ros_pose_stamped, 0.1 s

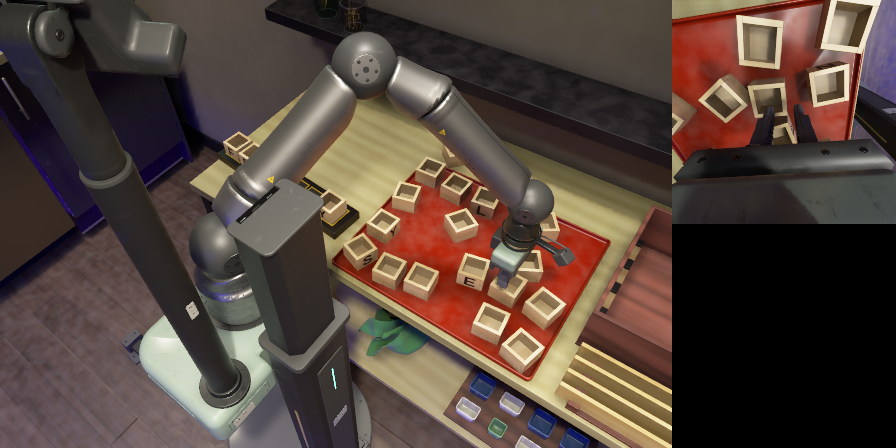R -350 -360 879, 0 -1 -100, 3 100 -1, 25. Base. Camera -509 296 1795, 44 -47 -76, -78 -62 -7
pose: {position: {x: -0.3496, y: -0.3603, z: 0.8794}, orientation: {x: -0.017, y: -1.000, z: 0.004, w: 0.001}}
gripper: {position: 0.0254}
base: {forward: 0.0000, left: 0.0000, turn_left: 0.000}

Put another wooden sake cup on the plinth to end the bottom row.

pose: {position: {x: -0.3486, y: -0.3606, z: 0.8421}, orientation: {x: -0.017, y: -1.000, z: 0.000, w: 0.002}}
base: {forward: -0.0001, left: 0.0000, turn_left: 0.000}
